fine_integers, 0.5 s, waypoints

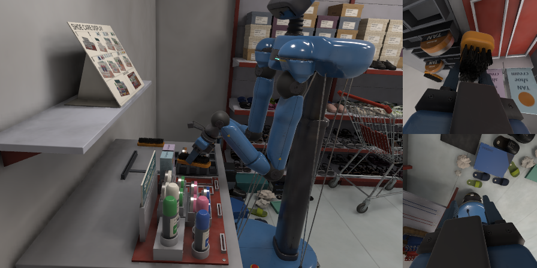R 295 -484 687, 1 0 -100, -79 -62 -1, 59. L 442 179 915, 46 -21 -86, 42 91 0, 45. Base. Camera 435 1236 1421, -2 -94 -35, -100 0 5
29466,-48421,68720,-28163,13724,-111,5949,44177,17880,91547,5584,25578,-1514,4519,0,0,0

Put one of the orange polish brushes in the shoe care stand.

29480,-48428,68707,-28169,13726,-109,6026,43307,28884,88759,676,25513,-221,3644,6,-4,1
